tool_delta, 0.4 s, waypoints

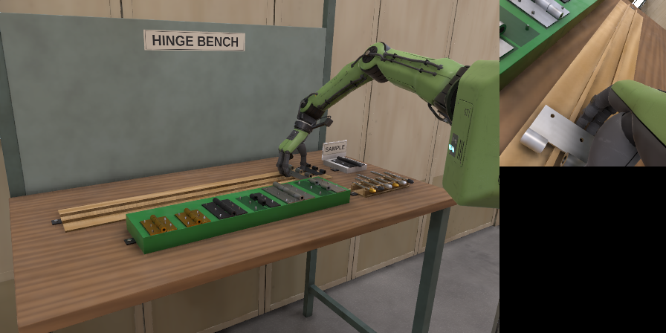R 159 407 1286, 12 99 5, -84 13 -52, 50, tips 15 14 124, 24 79 125, 6 79 125, -10 41 58. Base. Camera 431, 1 29 96, 100 -2 0

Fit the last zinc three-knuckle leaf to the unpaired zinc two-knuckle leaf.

R500507473499506500485t501514498i500493499m500492499r500500500 B500500500
